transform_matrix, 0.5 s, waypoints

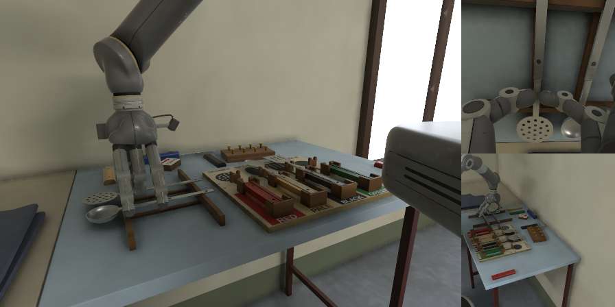R 372 563 27, -5 -2 -100, -91 -41 5, 2, tips 0 -15 158, 30 112 167, 0 10 161, -30 111 168. Camera -166 371 248, 97 -2 -26, -3 -100 -2
matrix: 0.410 -0.911 -0.046 0.372 -0.912 -0.410 -0.022 0.563 0.001 0.051 -0.999 0.027; gripper: 0.002; thumb: 0.000 -0.015 0.158; index: 0.030 0.112 0.167; middle: 0.000 0.010 0.161; ring: -0.030 0.111 0.168

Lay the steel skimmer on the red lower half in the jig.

matrix: 0.274 -0.960 -0.051 0.376 -0.962 -0.274 -0.015 0.542 0.001 0.053 -0.999 0.056; gripper: 0.000; thumb: 0.000 -0.007 0.154; index: 0.030 0.096 0.175; middle: 0.000 -0.001 0.154; ring: -0.030 0.099 0.174
